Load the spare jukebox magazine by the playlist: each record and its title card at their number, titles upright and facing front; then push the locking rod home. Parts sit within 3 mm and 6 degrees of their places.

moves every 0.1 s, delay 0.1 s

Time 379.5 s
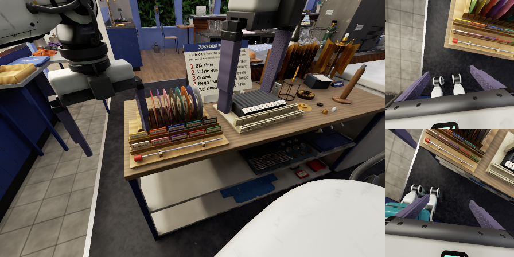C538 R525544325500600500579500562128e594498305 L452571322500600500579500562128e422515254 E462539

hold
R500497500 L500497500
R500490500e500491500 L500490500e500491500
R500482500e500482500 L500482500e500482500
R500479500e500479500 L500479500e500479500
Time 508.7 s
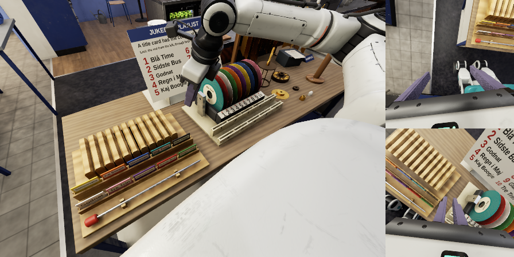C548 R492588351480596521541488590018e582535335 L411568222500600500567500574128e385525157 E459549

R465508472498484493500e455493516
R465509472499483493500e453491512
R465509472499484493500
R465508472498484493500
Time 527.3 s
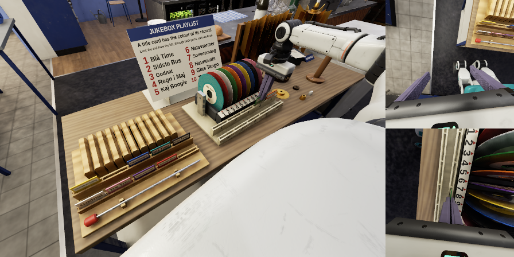C548 R574616394500600499442501582002e598541324 L411567222500600500567500574128e385525157 E459549

R500506500
R500506500
hold
R500501500
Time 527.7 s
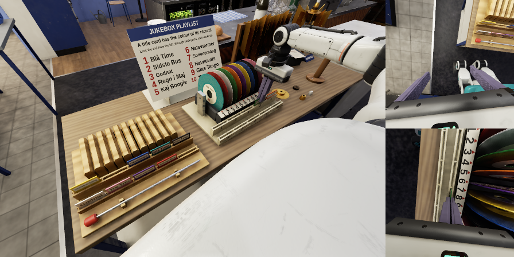C548 R573619394500600499442501582002e598542324 L411567222500600500567500574128e385525157 E459549

hold
hold
R500501500500500500511
hold
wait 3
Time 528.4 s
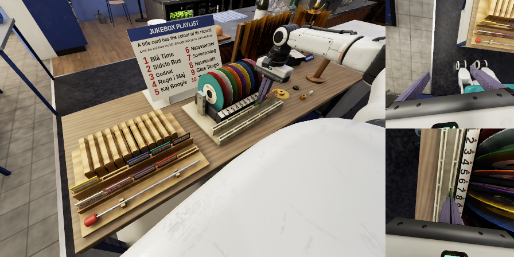C548 R573619394500600499442501582010e598542324 L411567222500600500567500574128e385525157 E459549

hold
hold
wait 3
R500495500
R500486500
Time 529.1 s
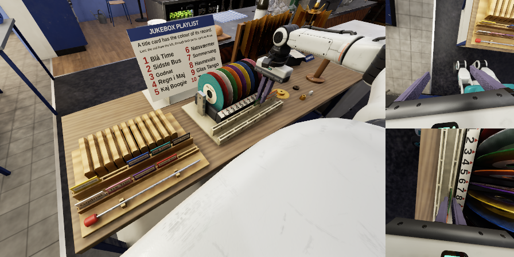C548 R574619394500600499442501582013e598542324 L411567222500600500567500574128e385525157 E459549

R498477499500500500505
R494471496
R485474489
R471485480
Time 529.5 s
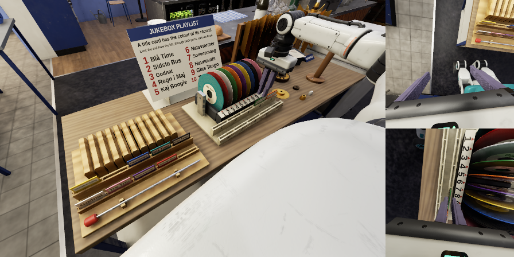C548 R572610393500600499442500582013e599541323 L411567222500600500567500574128e385525157 E459549

R462494473
R459498470
R457499469500501500500
R456500469
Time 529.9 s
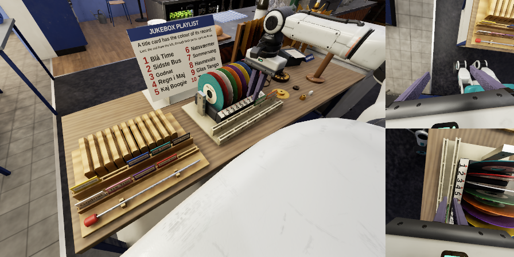C548 R557605382501600500442500582018e601540321 L411567222500600500567500574128e385525157 E459549

R456500469
R457500469
R457499469499501501500
R457499469
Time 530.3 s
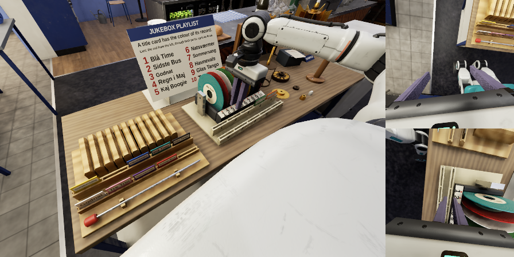C548 R538605368501600501443500582018e598541324 L411567222500600500567500574128e385525157 E459549

R457499469e481501517
R457499470e477500518
R457499470e474501518
R457499469499501500500e470501519
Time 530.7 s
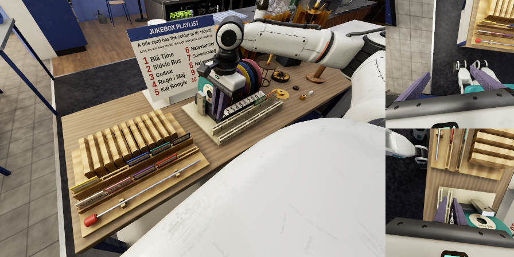C548 R517605353501600500444500583018e590541330 L411567222500600500567500574128e385525157 E459549

R457499469
R457499470
R458499470
R458499470
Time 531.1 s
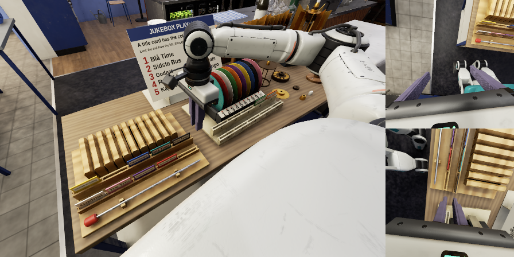C548 R497604339501600500445501583018e574542339 L411567222500600500567500574128e385525157 E459549

R457499470
R457499469499501501500e453499508
R457499469e453496505
R457499470e451500501
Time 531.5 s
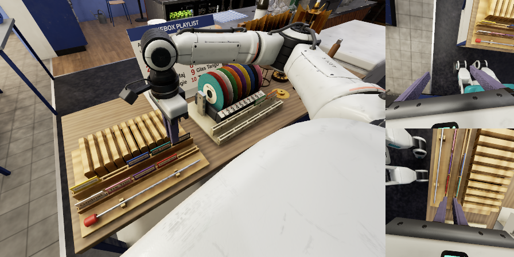C548 R479603325501600499445501584018e553543344 L411567222500600500567500574128e385525157 E459549

R457499470e448500497
R457499470500501501500
R458499470
R457498470
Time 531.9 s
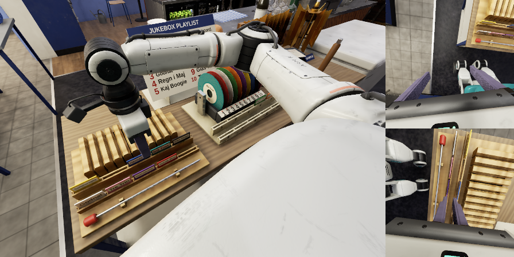C548 R459603311501600499446501584018e530542342 L411567222500600500567500574128e385525157 E459549

R457499469
R457499469
R458499470
R458499470500501501500
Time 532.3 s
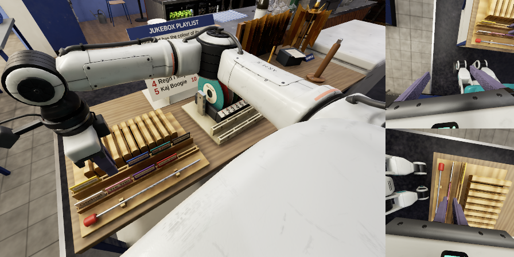C548 R440602297501600499446501584018e508542334 L411566222500600500567500574128e385525157 E459549

R462502473e465496474
R471508480
R482515489
R491522495
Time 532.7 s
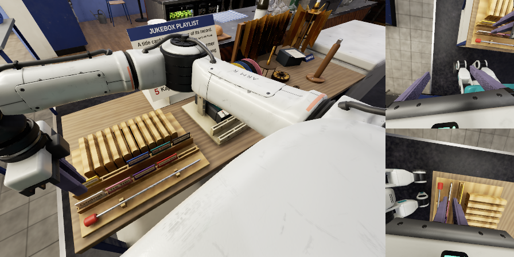C548 R426605287501600499447501585018e493541323 L411567222500600500567500574128e385525157 E459549

R496524498
R499522499
R500515500
R500506501
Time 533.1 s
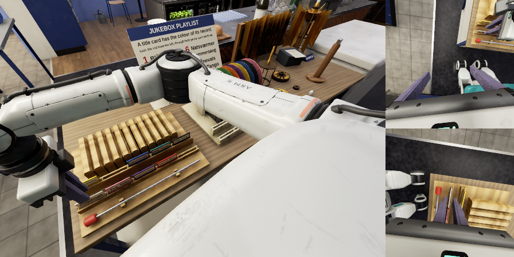C548 R424614286500600499447501585018e491547321 L411567222500600500567500574128e385525157 E459549

hold
hold
R500508500
R500517500
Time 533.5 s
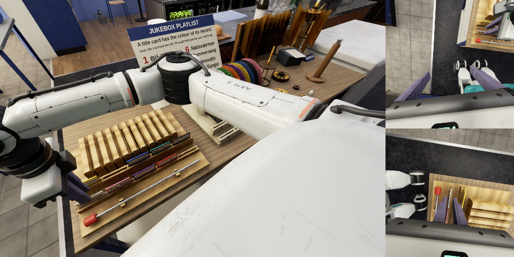C548 R424615286500600499447501585018e491547321 L411567222500600500567500574128e385525157 E459549

R501519500
R500516500501500500500
R500510500
hold
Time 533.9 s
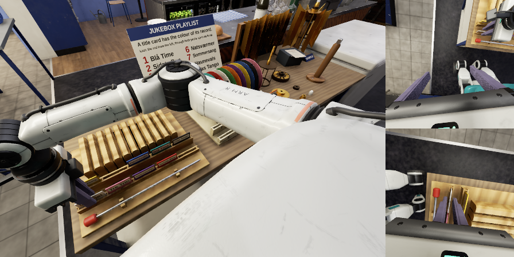C548 R424623286500600500447500585018e491551320 L411567222500600500567500574128e385525157 E459549

hold
R500500500500500500482
hold
hold
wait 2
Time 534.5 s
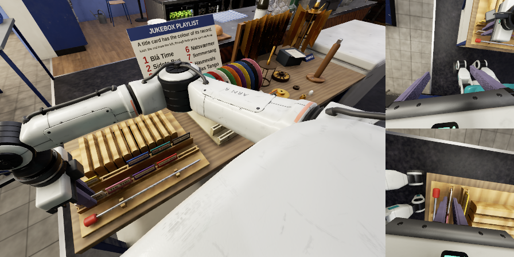C548 R424623286500600500447500585007e491552320 L411567222500600500567500574128e385525157 E459549

hold
R500498500
R500491500
R500481500
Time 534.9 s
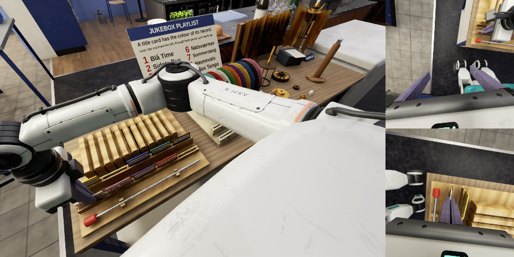C548 R424623286500600500447500585002e491552320 L411567222500600500567500574128e385525157 E459549

R500471501e501482503
R502466501
R509470506
R518479512
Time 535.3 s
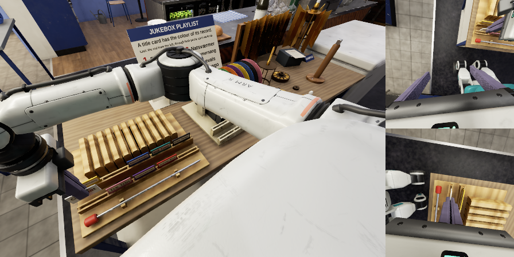C548 R424612286500600500447500585002e491546321 L411567222500600500567500574128e385525157 E459549

R529489520
R538496528
R541499530
R542500530500499499500e543498524
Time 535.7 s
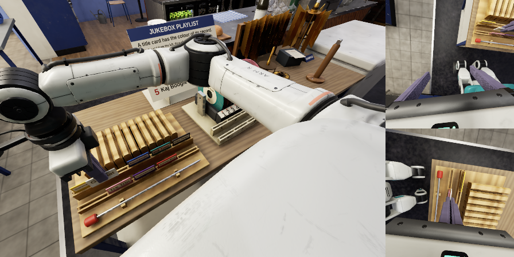C548 R437606295499600500447499585002e503544331 L411567222500600500567500574128e385525157 E459549

R543500530
R542499530
R542499530499499499500
R542500530
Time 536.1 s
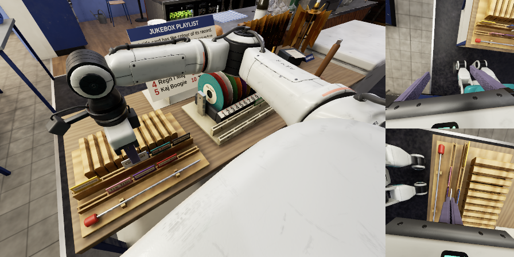C548 R457605310499600500446499584002e523543341 L411567222500600500567500574128e385525157 E459549

R542500530
R542499530
R542499530e550494500
R542499530500499499500
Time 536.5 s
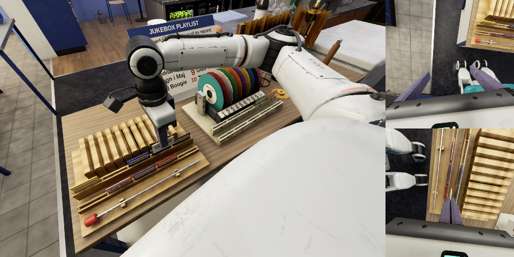C548 R476605323500600499445500584002e546544344 L411567222500600500567500574128e385525157 E459549

R542499529
R542499530
R542499530
R542499530501499499500
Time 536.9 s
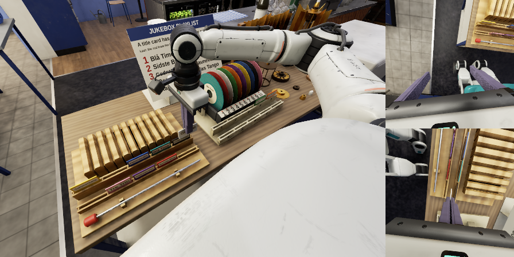C548 R495604337500600499445501583002e568542341 L411567222500600500567500574128e385525157 E459549

R542499530
R542499530
R541499530500500500500
R541499530
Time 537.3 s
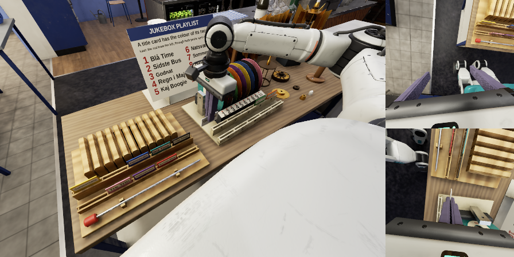C548 R514604350500600500444500583002e585542334 L411567222500600500567500574128e385525157 E459549

R542499530
R542499530501499499500
R542499530
R542499530
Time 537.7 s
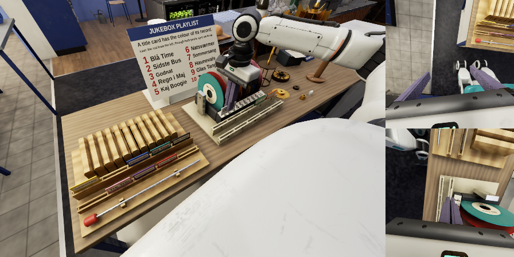C548 R532603364500600500443500582002e596541326 L411567222500600500567500574128e385525157 E459549

R542499530
R541500529500499500500
R535503526
R528507521
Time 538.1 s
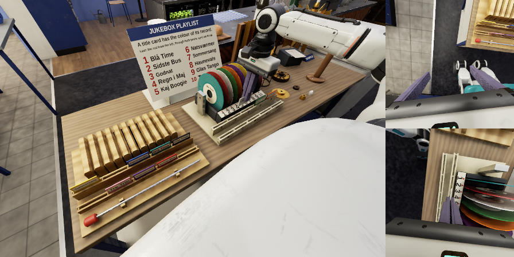C548 R551603377500600499442501582002e600540322 L411567222500600500567500574128e385525157 E459549

R518515513
R509521505
R503521502
R500518501501500500500
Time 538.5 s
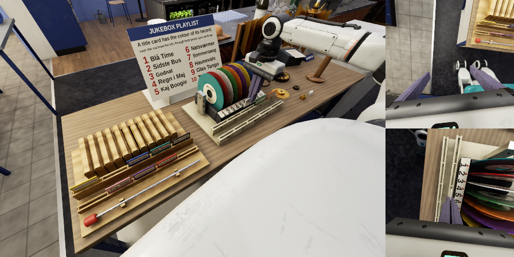C548 R558610382500600499442501582002e601540321 L411567222500600500567500574128e385525157 E459549

R499511500
hold
hold
R500503499
R499507500
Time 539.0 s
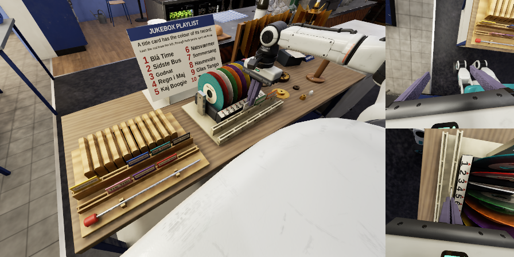C548 R557614382500600500442500582002e601541321 L411567222500600500567500574128e385525157 E459549

R499507500
R500506500
R500506500
R500506500
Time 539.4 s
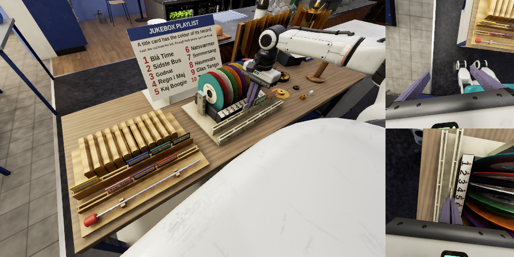C548 R557617382500600500442500582002e601541321 L411567222500600500567500574128e385525157 E459549

hold
hold
hold
R500500500500500500511
hold
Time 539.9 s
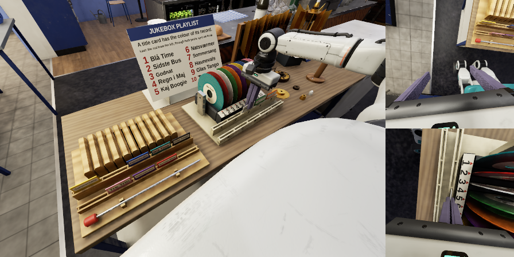C548 R557619382500600500442500582002e601541322 L411567222500600500567500574128e385525157 E459549

hold
hold
hold
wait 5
R500495500
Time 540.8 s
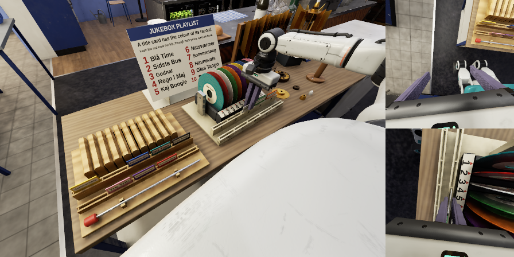C548 R557619382500600500442500582013e601541321 L411567222500600500567500574128e385525157 E459549

R500486500
R498476498500500500505
R494470495
R484475488
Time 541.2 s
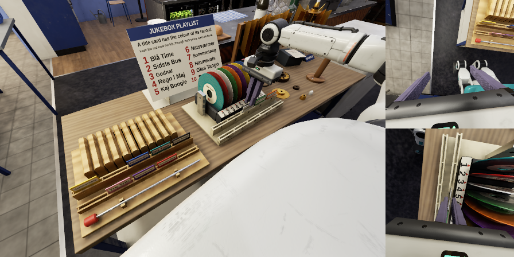C548 R557613382500600500442500582013e601541321 L411567222500600500567500574128e385525157 E459549

R471485478500501500500
R462494471
R459498468499501500500
R458499467
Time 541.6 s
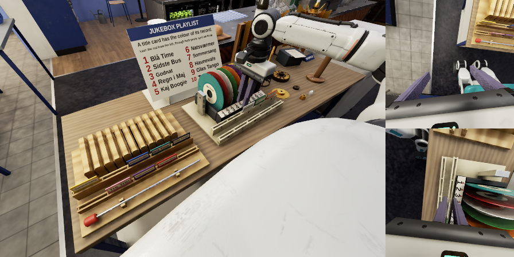C548 R543605371500600501443500582018e601540322 L411567222500600500567500574128e385525157 E459549

R458498467e487499512
R458498467499501500500e483498514 Le501497499
R457498467e480501517
R457498468e476502519
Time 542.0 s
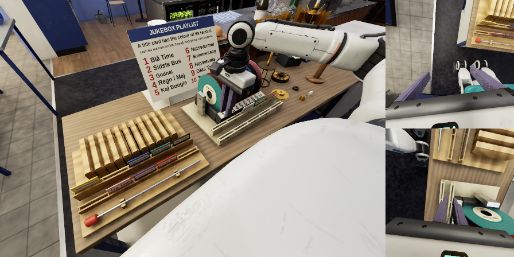C548 R524605356501600500444500583018e595541327 L411568222500600500567500574128e385525157 E459549

R458498468500501501500
R458498468500501501500
R458499467
R457498467499501500500
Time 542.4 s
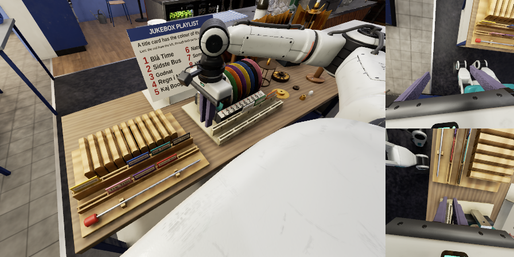C548 R506604342500600501445500584018e582542335 L411567222500600500567500574128e385525157 E459549

R458498467e456498517
R458498468
R458498468499501501500
R462501471
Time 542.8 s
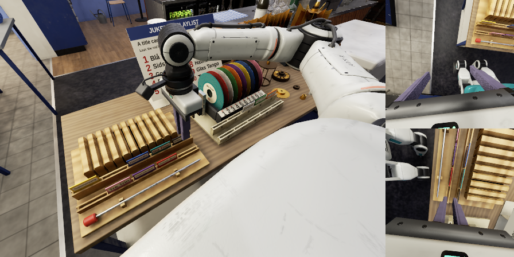C548 R487602327501600500446500584018e562541342 L411566222500600500567500574128e385524157 E459549

R471507478
R482515485
R491522492
R496524497
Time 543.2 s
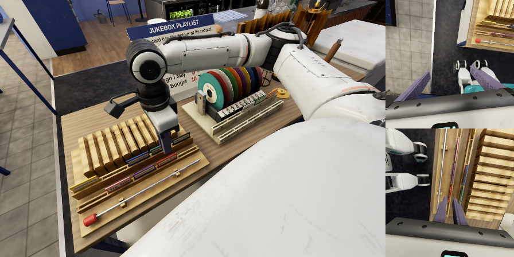C548 R476606318501600500447501585018e546543344 L411566222500600500567500574128e385524157 E459549

R499522500
R499515500
R500507500
hold
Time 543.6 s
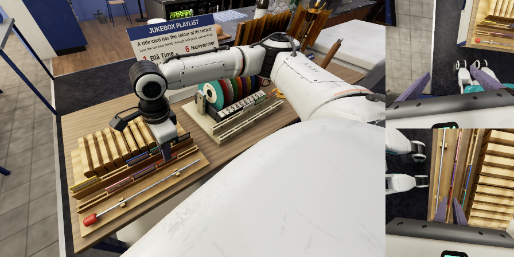C548 R475614317500600499447501585018e545547344 L411566222500600500567500574128e385524157 E459549

hold
hold
R500507500501501500500
R500515500
R500518500
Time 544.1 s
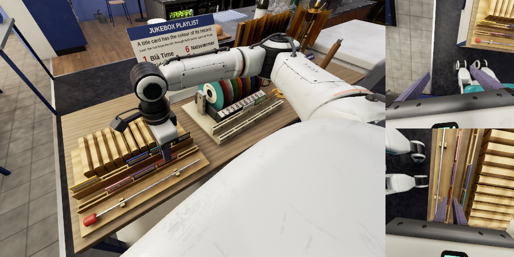C548 R475615318500600500447500585018e545548344 L411566222500600500567500574128e385524157 E459549

R501516501
R501510500
R500503500
hold
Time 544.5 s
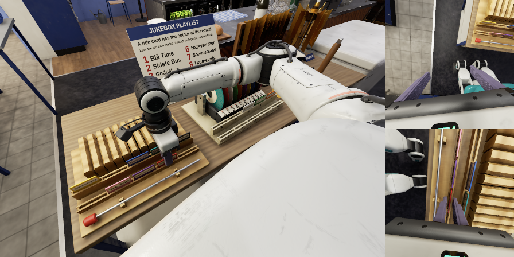C548 R475623318500600500447500585018e546551343 L411566222500600500567500574128e385524157 E459549

R500499500500500500482
hold
hold
hold
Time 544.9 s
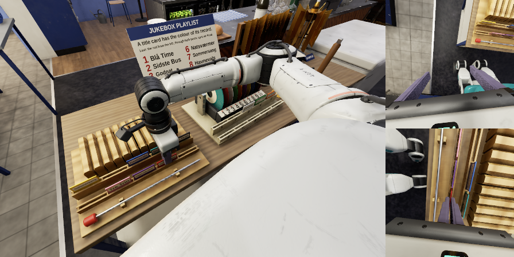C548 R475622318500600500447500585002e546551343 L411566222500600500567500574128e385524157 E459549

R500499500
R500491500
R500481500
R500472500e499485501
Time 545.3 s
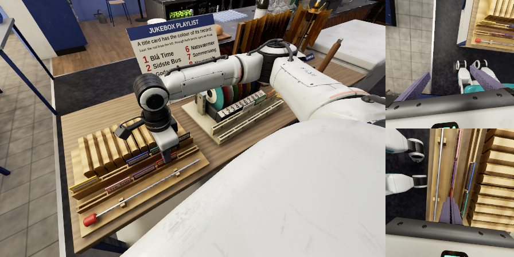C548 R475620318500600500447500585002e546550343 L411566222500600500567500574128e385524157 E459549

R502466502e500481501
R508470507
R517479514
R528488523500499500500
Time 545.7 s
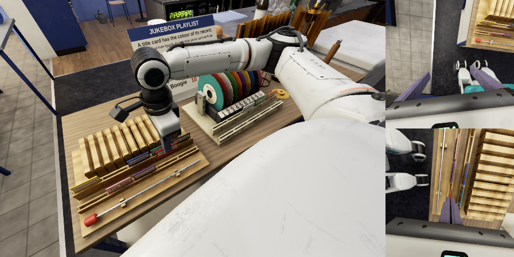C548 R478607320500600500447500585002e548544344 L411567222500600500567500574128e385525157 E459549

R537495529
R541498531500499500500
R541499532500499499500
R541499532500499499500
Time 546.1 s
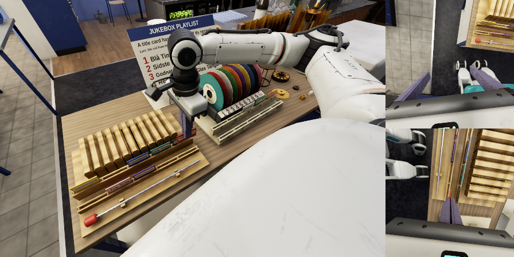C548 R494605333499600500446500584002e566543341 L411567222500600500567500574128e385525157 E459549

R541498532500499499500
R541498532
R540499532500499500500
R540498533501499500500
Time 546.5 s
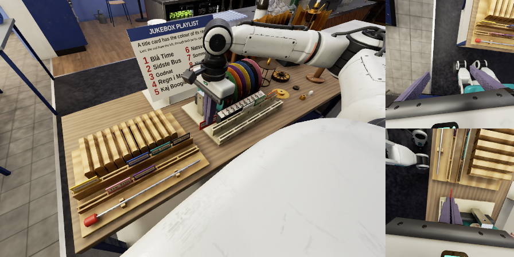C548 R512604347500600499445501583002e584542334 L411567222500600500567500574128e385525157 E459549

R541498533501499499500
R541498532
R540499531500499500500
R535502528501499500500
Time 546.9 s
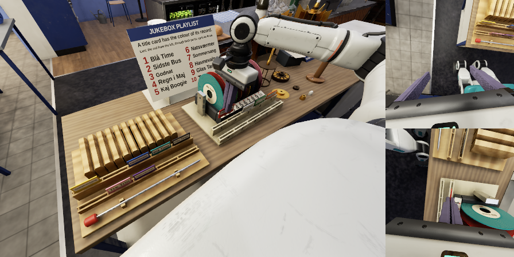C548 R530603362500600499444501583002e595541327 L411567222500600500567500574128e385525157 E459549

R528507522501499499500
R517514514
R508521507
R503521503
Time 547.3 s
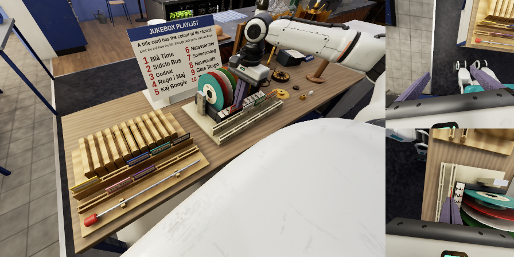C548 R541608370500600499443501582002e599541323 L411567222500600500567500574128e385525157 E459549

R501518500
R500511499
hold
hold
